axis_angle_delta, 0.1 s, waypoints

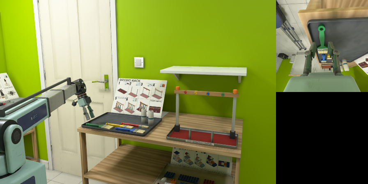R 807 139 869, 0 -37 -93, 100 0 0, 38. Base. Camera -462 -796 1337, 89 41 -19, 41 -91 -2

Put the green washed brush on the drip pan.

position: 0.0 -0.6 -1.7
base: 0.0 0.0 0.0
